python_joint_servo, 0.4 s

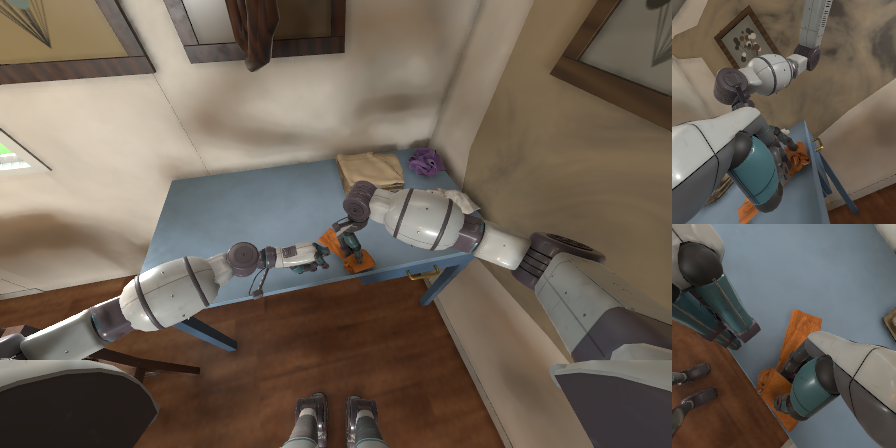R joints 56 35 -74 104 56 -87 30, 497 -69 843, -48 -32 -81, 66 47 -58, 16, tips 21 39 154, 30 76 155, 6 76 154. L joints 25 54 -55 113 116 -22 -76, 452 40 874, 17 -56 -81, -24 77 -59, 0, tips 30 -54 100, 26 -59 153, 8 -55 93. Torso joints 569. Base. Head 0 52. Camera 102 0 1542, 61 0 -79, 0 -100 0
right.servo_j([0.981, 0.604, -1.297, 1.810, 0.981, -1.524, 0.523])
right.gripper.move(0.016)
right.move_thumb(0.021, 0.039, 0.154)
right.move_index(0.030, 0.076, 0.155)
right.move_middle(0.006, 0.076, 0.154)
left.servo_j([0.439, 0.934, -0.966, 1.977, 2.026, -0.384, -1.329])
left.gripper.move(0.000)
left.move_thumb(0.030, -0.054, 0.100)
left.move_index(0.026, -0.059, 0.153)
left.move_middle(0.008, -0.055, 0.093)
torso.move(0.569)
base.move(0.000, 0.000, 0.000)
head.move(0.001, 0.908)

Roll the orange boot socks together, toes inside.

right.servo_j([0.912, 0.704, -1.276, 1.950, 0.803, -1.299, 0.558])
right.gripper.move(0.021)
right.move_thumb(0.021, 0.038, 0.153)
right.move_index(0.030, 0.078, 0.155)
right.move_middle(0.006, 0.078, 0.154)
left.servo_j([0.440, 0.934, -0.967, 1.977, 2.024, -0.383, -1.328])
left.move_thumb(0.030, -0.055, 0.100)
left.move_index(0.026, -0.060, 0.153)
left.move_middle(0.008, -0.054, 0.093)
head.move(0.003, 0.909)
